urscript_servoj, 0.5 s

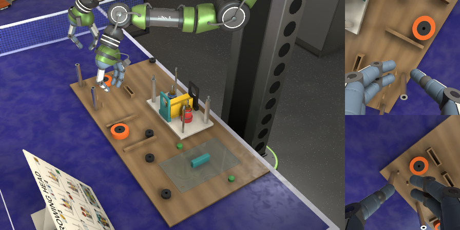R joints -2 6 96 -22 -69 -144, 560 -247 179, -1 0 -100, -84 54 1, 23, tips 0 -21 145, 12 19 147, -12 19 146. L joints -30 18 76 -33 -70 -123, 574 -2 153, -1 1 -100, 93 36 0, 22, tips 0 20 145, 12 -19 147, -12 -19 147. Torso joints 759. Base. Camera 948 938 901, -42 -62 -66, -84 54 2
servoj([-0.0272, 0.1036, 1.6696, -0.3921, -1.1981, -2.5136]) # right
rq_move(209) # right
set_thumb([0.000, -0.021, 0.145]) # right
set_index([0.012, 0.019, 0.147]) # right
set_middle([-0.012, 0.019, 0.146]) # right
servoj([-0.5304, 0.3095, 1.3193, -0.5729, -1.2139, -2.1548]) # left
rq_move(210) # left
set_thumb([0.000, 0.020, 0.145]) # left
set_index([0.012, -0.019, 0.147]) # left
set_middle([-0.012, -0.019, 0.147]) # left
set_torso([0.759])
set_base([0.000, 0.000, 0.0000])

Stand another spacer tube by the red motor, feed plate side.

servoj([-0.0222, 0.0999, 1.6712, -0.3928, -1.1833, -2.5215]) # right
servoj([-0.5867, 0.5269, 0.9505, -0.5681, -1.0242, -2.1571]) # left
set_index([0.012, -0.019, 0.146]) # left
